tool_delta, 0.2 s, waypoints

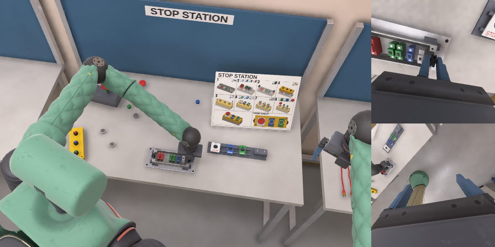R 442 875 424, 0 100 0, 80 0 -59, 110. L 44 1479 754, 0 100 0, 99 0 -14, 17. Base. Camera 1525, 1 84 54, 100 -2 0

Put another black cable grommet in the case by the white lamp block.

R500500500500500500500 L499499501500500500492
